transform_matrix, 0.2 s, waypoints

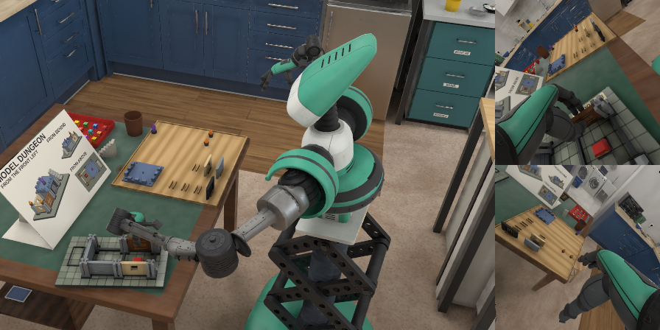R 336 -341 316, 1 0 -100, 98 20 1, 96, tips 15 -12 123, 21 106 124, 4 106 125, -13 107 122, -28 104 102. L 520 349 74, 1 -4 -100, -39 92 -4, 17, tips 15 -31 124, 24 -63 125, 6 -63 125, -10 -40 60, -22 -40 54. Base. Camera -204 1206 1255, 30 -72 -62, -91 -42 4
right matrix: -0.196 0.981 0.011 0.336 0.981 0.196 0.003 -0.341 0.001 0.012 -1.000 0.316; gripper: 0.096; thumb: 0.015 -0.012 0.123; index: 0.021 0.106 0.124; middle: 0.004 0.106 0.125; ring: -0.013 0.107 0.122; little: -0.028 0.104 0.102
left matrix: -0.920 -0.393 0.014 0.520 -0.393 0.919 -0.042 0.349 0.003 -0.044 -0.999 0.074; gripper: 0.017; thumb: 0.015 -0.031 0.124; index: 0.024 -0.063 0.125; middle: 0.006 -0.063 0.125; ring: -0.010 -0.040 0.060; little: -0.022 -0.040 0.054
base: 0.000 0.000 0.000

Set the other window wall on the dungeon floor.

right matrix: -0.196 0.981 0.011 0.335 0.981 0.196 0.003 -0.341 0.001 0.012 -1.000 0.316
left matrix: -0.918 -0.396 0.015 0.520 -0.397 0.917 -0.042 0.348 0.003 -0.044 -0.999 0.088; gripper: 0.019; thumb: 0.015 -0.029 0.124; index: 0.024 -0.064 0.125; middle: 0.006 -0.064 0.125; ring: -0.010 -0.040 0.062; little: -0.021 -0.039 0.058
